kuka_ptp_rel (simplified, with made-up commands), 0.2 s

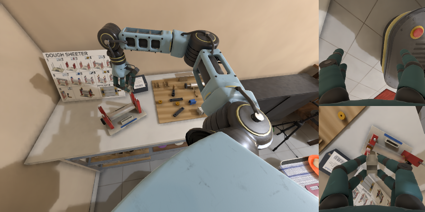R joints 102 46 -94 91 -82 95 116, 511 -223 997, 0 -1 -100, -32 95 -1, 18, tips 19 -17 130, 19 17 131, -19 17 131, -19 -17 131. L joints -13 22 -45 43 -163 19 -57, 93 290 374, 0 0 -100, 0 -100 0, 112, tips 19 66 131, 19 -66 131, -19 -66 131, -19 66 131. Torso joints 661. Base. Head -44 52. Camera 106 -53 1355, 44 -43 -78, -70 -72 0

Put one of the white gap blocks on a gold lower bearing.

R: PTP_REL {A1 0.39, A2 -7.68, A3 0.71, A4 -3.21, A5 0.71, A6 0.01, A7 12.43}
R: GRIP(3.0)
